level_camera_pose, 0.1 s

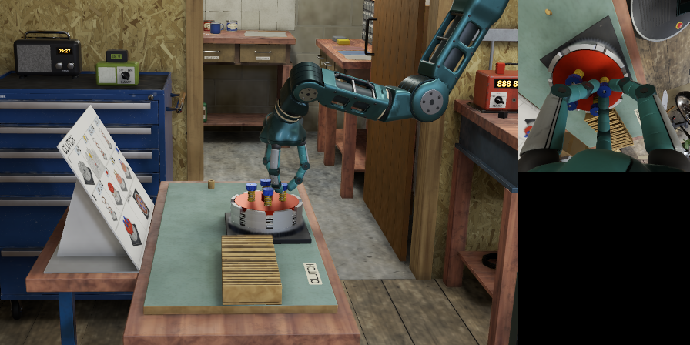R 59 476 1581, 0 100 -1, 61 -1 -80, 17, tips 0 -16 152, 15 9 152, -15 9 152. Base. Camera 597, 0 27 96, 100 -2 0
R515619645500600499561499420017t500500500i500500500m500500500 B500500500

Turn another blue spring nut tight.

R515619645500600499524499403002t500517491i478487486m523487486
